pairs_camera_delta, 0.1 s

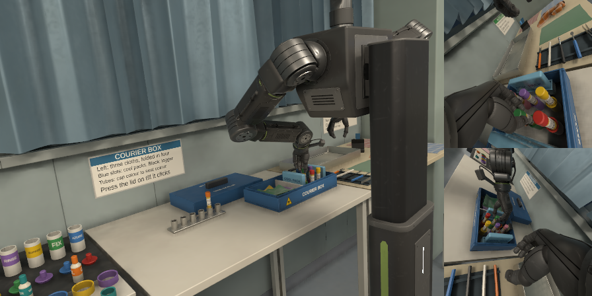R 522 -56 1457, 10 98 18, -99 9 7, 32, tips 13 17 105, 18 62 105, 4 62 105, -11 62 102, -23 63 92. L 350 91 1381, 9 98 20, -19 22 -96, 10, tips 13 -27 104, 18 -49 106, 3 -52 105, -10 -45 102, -23 -47 92. Base. Camera 473, -10 -98 -19

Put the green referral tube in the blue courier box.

R: position x=+0 y=+0 z=+0 grip=+1 thumb thumb_x=+0 thumb_y=+0 thumb_z=+0 index index_x=+0 index_y=+0 index_z=+0 middle middle_x=+0 middle_y=+0 middle_z=+0 ring ring_x=+0 ring_y=+0 ring_z=+0 little little_x=+0 little_y=+0 little_z=+0 | L: position x=+0 y=+0 z=+0 grip=-1 thumb thumb_x=+0 thumb_y=+1 thumb_z=+0 index index_x=+0 index_y=-1 index_z=+0 middle middle_x=+0 middle_y=+0 middle_z=+0 ring ring_x=+0 ring_y=-1 ring_z=+0 little little_x=+0 little_y=+0 little_z=+0 | base forward=+0 left=+0 turn_left=+0.0
